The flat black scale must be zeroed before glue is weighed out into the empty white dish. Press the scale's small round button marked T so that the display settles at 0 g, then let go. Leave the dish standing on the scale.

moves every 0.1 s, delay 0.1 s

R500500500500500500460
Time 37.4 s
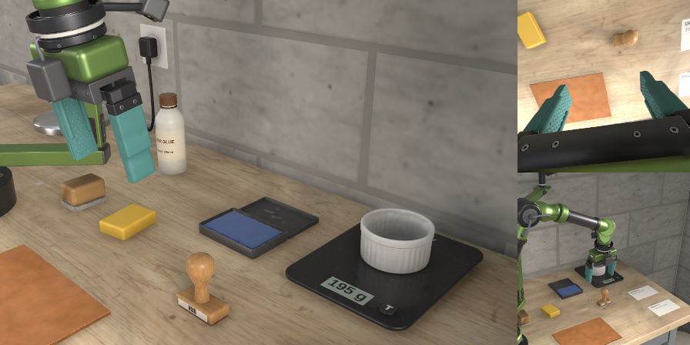C523 R463559392515598509573496432094e401477436

R506502500500503499460
R514504500501507497460
R522506500502511495500
R527507500502514494460
R529508499501515494460
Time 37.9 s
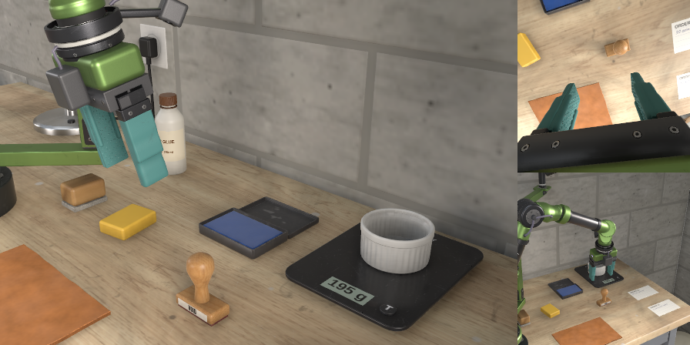C523 R470561392521597509564494423064e403478435

R530508499501516493460
R530508499502516493460
R529508499502515493472
R528509499501515493500
R528510499501515494500
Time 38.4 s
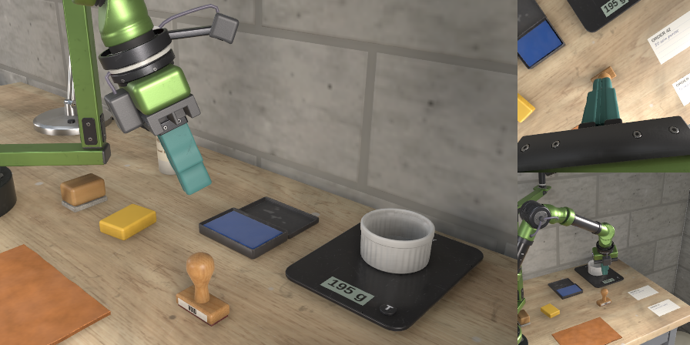C523 R487565391534594504537490408000e409481433

R529510499502515494500
R529509499502515493500
R528510499501516493500
R527510498501516493500e513508498
R528510499502515493500e512509494
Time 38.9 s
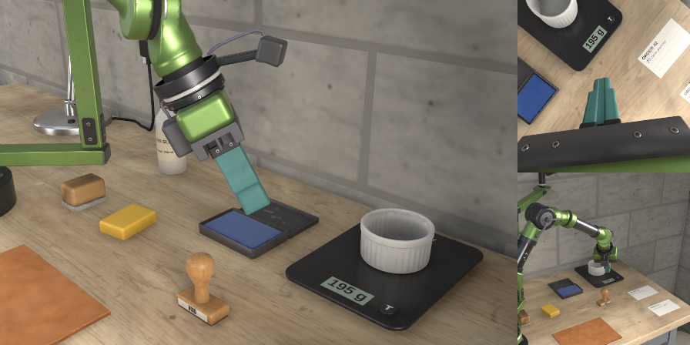C523 R503571391545589495507491401000e418485432

R528510498502515493500e513510494
R527511499502515494500e515511497
R527511499501516494500e517512501
R527512498501516493500e519513503
R526512498502515493500
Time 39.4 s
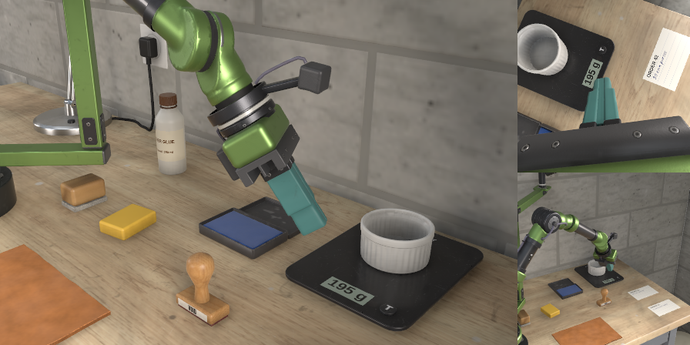C523 R518577390553583483477495403000e426491430

R523510498502513494500
R518508499501511495500
R511505499501507497500
R504502499
hold
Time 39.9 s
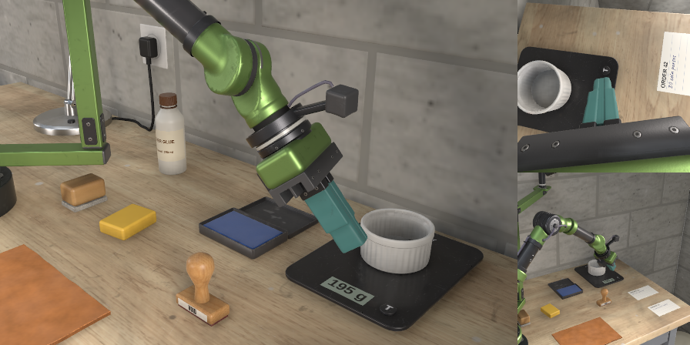C523 R528582389555579475459500409000e435497433

hold
R510506495
R520513490
R523521488
R522524489e517530488
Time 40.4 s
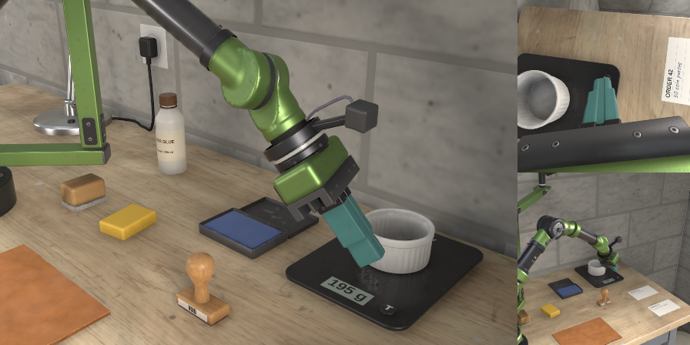C523 R533586386555580475459500409000e439502432

R515524492e513525490
R508521496e509518495
R503516498e505511497
R501510499e503506499
R500506500e501503500
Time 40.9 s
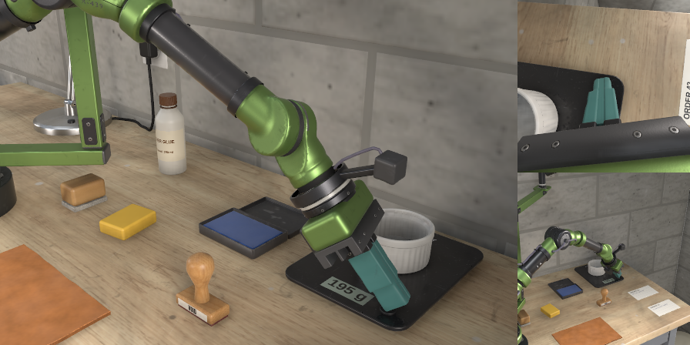C523 R539597384556579475459501409000e445514428

R500505500499500500500e501502499
R500505500
hold
hold
R499494501
R497482501501501500540
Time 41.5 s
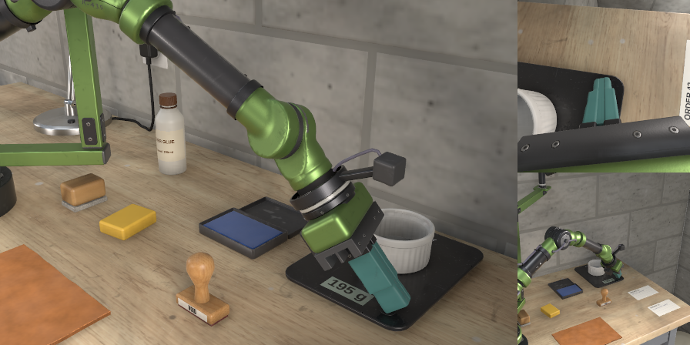C523 R539597384556579474459500409000e445514427

R492468504500500500540
R485461507500500500540
R479460510500500500540
R475463511500500500540
R474469512500500501540
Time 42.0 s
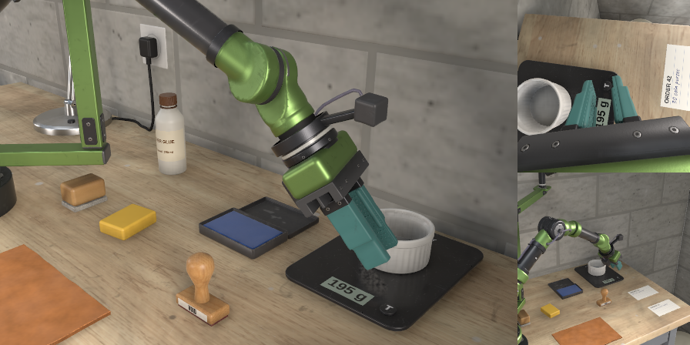C523 R533580386556579475458500409032e438501431

R475475512500500501540
R479481510500500500533
R484487508
R491494505
hold
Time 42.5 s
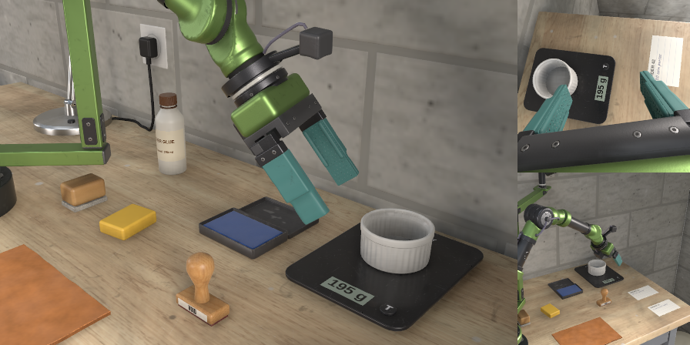C523 R521568392556579474458500409094e426488437

R500500500
hold
hold
hold
hold
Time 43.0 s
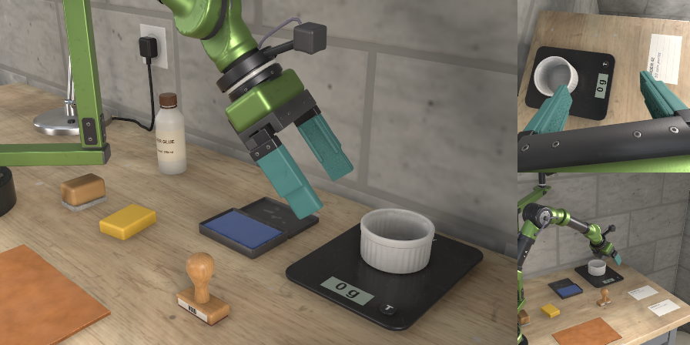C523 R520567392556579474458500409094e425487437

hold
hold
hold
hold
hold
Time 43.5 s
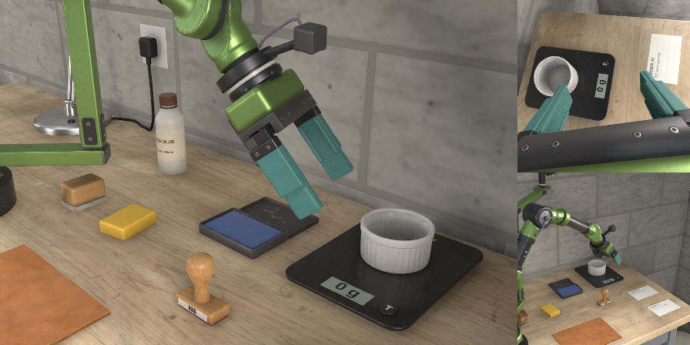C523 R520567392556579474458500409094e425487437

done
